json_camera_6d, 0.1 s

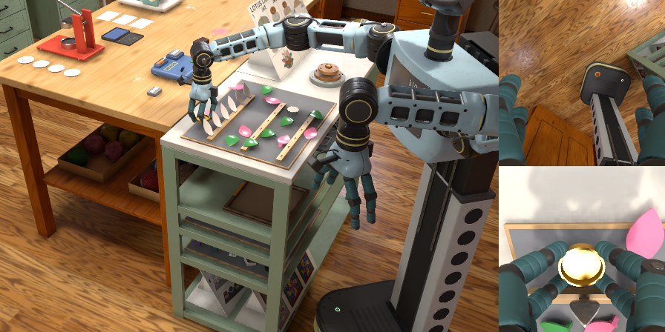R -153 -160 1939, -3 81 58, 43 -52 74, 24, tips 19 -20 130, 19 21 131, -19 20 131, -19 -21 131. L 182 66 1156, -3 81 59, -48 -53 70, 112, tips 19 66 131, 19 -66 131, -19 -66 131, -19 66 131. Base. Camera 1918, 3 -81 -59
{"right": {"position": [-0.153, -0.160, 1.939], "rotation": [-0.902, -0.276, 0.331, 0.430, -0.516, 0.741], "gripper": 0.024, "thumb": [0.019, -0.020, 0.130], "index": [0.019, 0.021, 0.131], "middle": [-0.019, 0.020, 0.131], "ring": [-0.019, -0.021, 0.131]}, "left": {"position": [0.182, 0.066, 1.156], "rotation": [-0.875, 0.265, -0.404, -0.482, -0.529, 0.698], "gripper": 0.112, "thumb": [0.019, 0.066, 0.131], "index": [0.019, -0.066, 0.131], "middle": [-0.019, -0.066, 0.131], "ring": [-0.019, 0.066, 0.131]}, "base": [0.000, 0.000, 0.000]}

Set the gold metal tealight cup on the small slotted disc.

{"right": {"position": [-0.152, -0.174, 1.930], "rotation": [-0.902, -0.274, 0.333, 0.430, -0.516, 0.741], "gripper": 0.010, "thumb": [0.018, -0.010, 0.127], "index": [0.019, 0.003, 0.124], "middle": [-0.019, 0.002, 0.124], "ring": [-0.019, -0.004, 0.124]}, "left": {"position": [0.182, 0.066, 1.156], "rotation": [-0.875, 0.265, -0.404, -0.482, -0.529, 0.698], "gripper": 0.112, "thumb": [0.019, 0.066, 0.131], "index": [0.019, -0.066, 0.131], "middle": [-0.019, -0.066, 0.131], "ring": [-0.019, 0.066, 0.131]}, "base": [0.000, 0.000, 0.000]}
